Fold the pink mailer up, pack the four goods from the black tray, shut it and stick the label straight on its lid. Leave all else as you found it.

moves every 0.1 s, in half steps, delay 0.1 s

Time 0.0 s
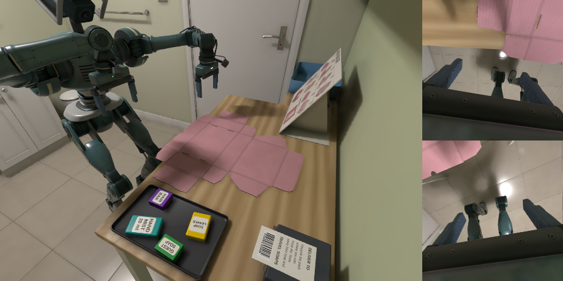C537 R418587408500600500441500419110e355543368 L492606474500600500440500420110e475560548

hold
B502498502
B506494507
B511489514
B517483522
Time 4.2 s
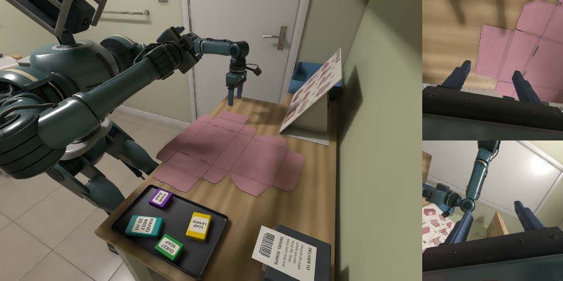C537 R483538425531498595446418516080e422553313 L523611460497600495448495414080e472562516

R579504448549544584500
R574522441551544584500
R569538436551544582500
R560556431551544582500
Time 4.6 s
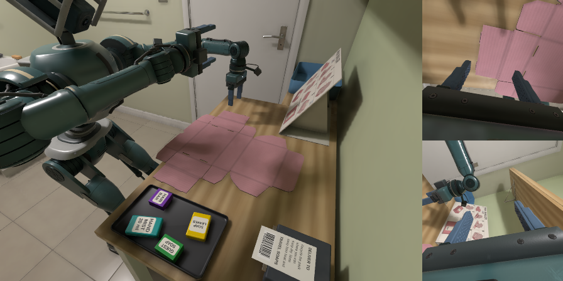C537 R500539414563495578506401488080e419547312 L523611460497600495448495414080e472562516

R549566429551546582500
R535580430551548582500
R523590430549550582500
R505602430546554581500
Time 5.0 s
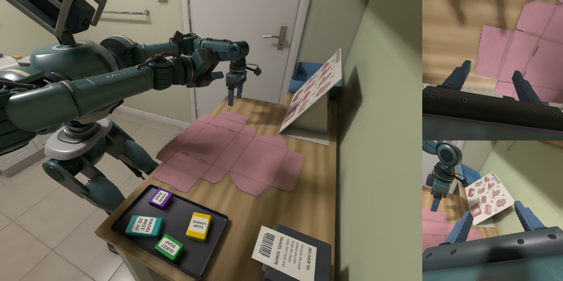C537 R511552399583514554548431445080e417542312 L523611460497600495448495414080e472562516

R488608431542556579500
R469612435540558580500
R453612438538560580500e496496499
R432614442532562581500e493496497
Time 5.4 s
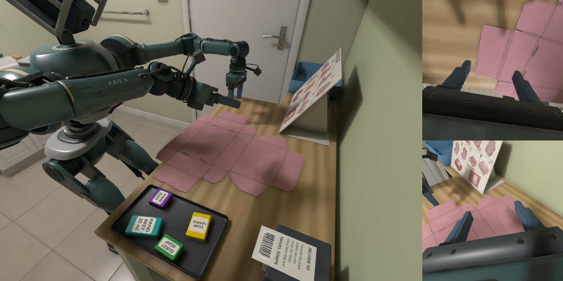C537 R510572386583545533546478414080e415541312 L523611460497600495448495414080e472562516

R412608444528564580500e493498497
R392600450522566581500
R377588453514568583500
R361574456506568584500e495500497
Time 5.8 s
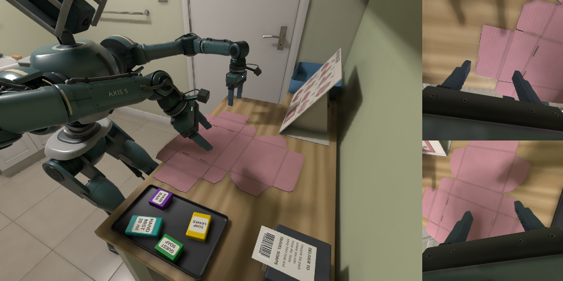C537 R492597373550585514495518402080e414540311 L523611460497600495448495414080e472562516

R358556463501562579500e493498497
R406530478498538551500
hold
hold
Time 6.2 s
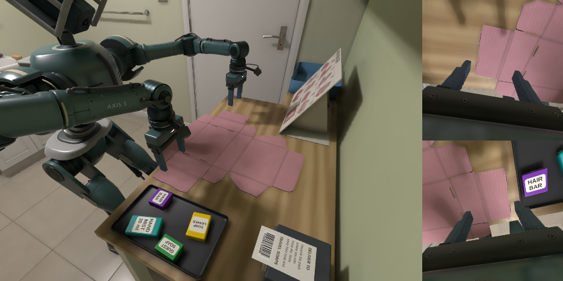C537 R466609365504600505449506414080e412541310 L523611460497600495448495414080e472563516

hold
R500500500
hold
R500518500 L500518500
R502550502 L500550500
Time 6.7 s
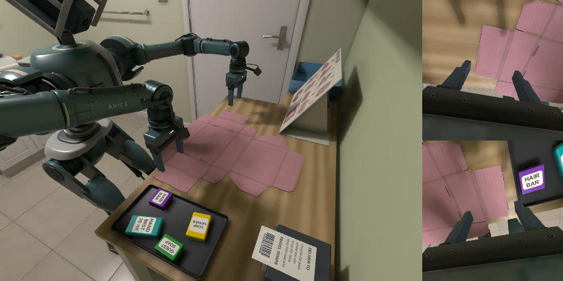C537 R465610365503600504449505414080e413541310 L523611460497600495448495414080e472563516

R503574504 L500576500
R503580504 L500584500
R503572504e519526504 L500574500e497524496
R502554502e515518505 L500556500
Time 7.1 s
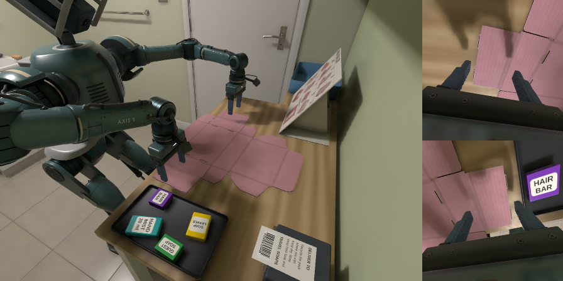C537 R466623366503600504449505414080e416546310 L523624460497600495449494414080e472569516

R500534500e509510502 L500534500
hold
L500514500500500502500
hold
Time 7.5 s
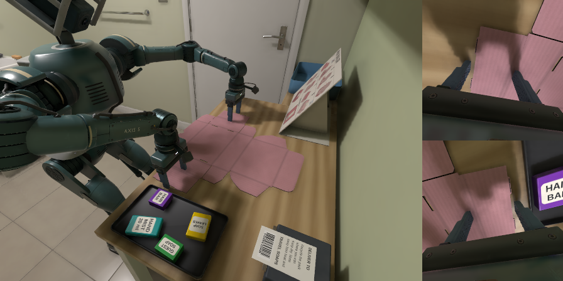C537 R466629366503600504449505414080e419548311 L523631460498600496448495414080e472570516

hold
R504508507 L495510493
R507506513 L491506487
R509502515 L491502485
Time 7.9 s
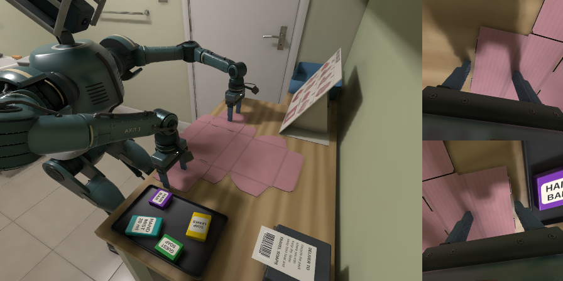C537 R466629366503600503449504414079e419548312 L523631460499600497449497414080e472570516

R506498509 L492500489
R503490504 L495490493
R503478504 L494478491
R506458511 L493458485
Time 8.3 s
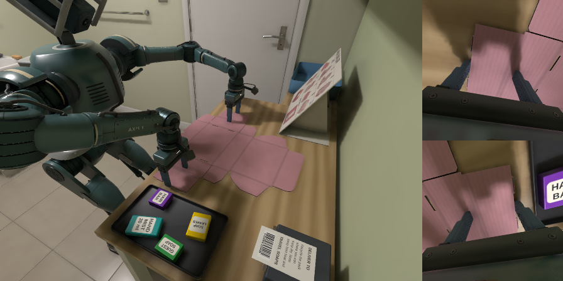C537 R467629367502600503449504414081e420548312 L522631459498600497449496414081e472570516

R512444520 L487446476
R523440534 L479442463
R526450540 L475452458
R506488509502500500500e501490506 L494488489498502502500
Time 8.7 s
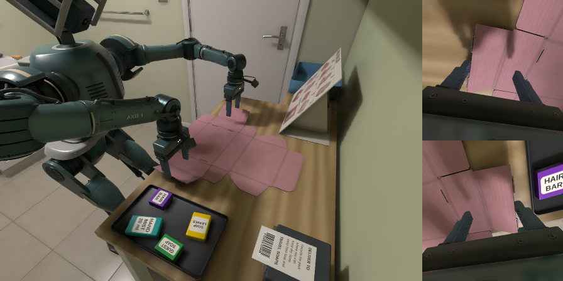C537 R468621369502600503448504414082e420544314 L521622457498600497449496414082e473566515

R484528472500500500500e480508481 L515530526500502500500
R478554461498500502500e481520477 L521556537504500499500
R482558473496500503492 L516558528506500497492
R492544489496500503500 L506546511
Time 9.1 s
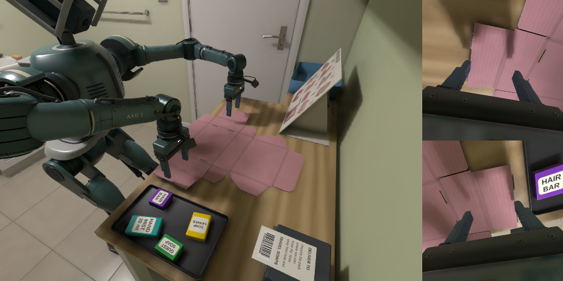C537 R467622368501600502448502414080e419545313 L522624458499600499448498414080e473568515

R500522500498500500480 L500524500502500498480
R506488511 L494486491
R512456522502500498482 L488456478498500500483e503478495
R521434535e506484509 L479438463e504468489
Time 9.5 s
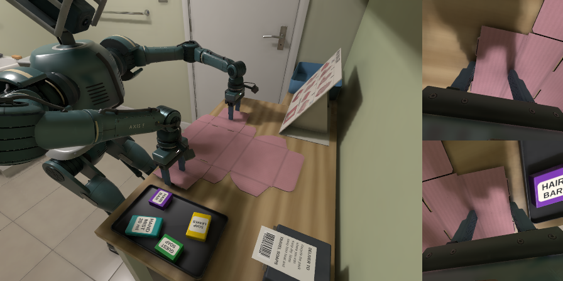C537 R466627366499600499448499415063e421547313 L523628460501600501449502414062e472569515

R530428547506498497482e513468524 L472434452494502503483
R535434554509500494500 L469434445491502508500
R539426562514500489494 L463426438483502509494
R540434568524500485500 L458434429478500512500
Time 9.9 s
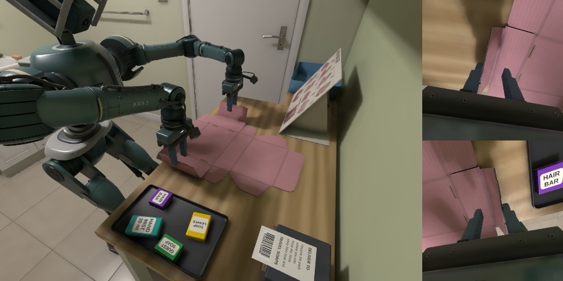C537 R470615372500600500449500414038e423540318 L519616454500600500448500414038e474563513

R545448573528500484500 L457446425472500516500
R548468580529500484500e520502519 L454466421471500518500
R551484584529500482500 L449484418471500518500
R549504584529500482500 L449506416471500518500e506524487
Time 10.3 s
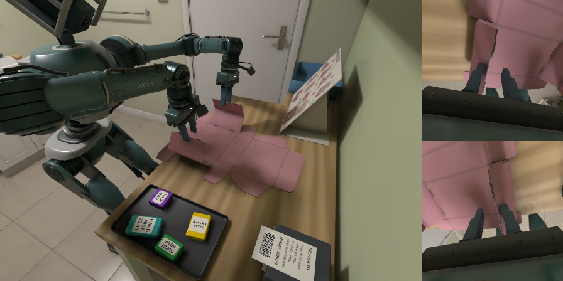C537 R480602389511598519450522416034e426539321 L509603437489598481449478417035e475562509

R545514575526500485500 L455516425475500517500e506524487
R524498538507500496500 L478498461495500505500
R500470498485500509512 L502470502515500491512
R482450471474500515500 L518450529525500483500
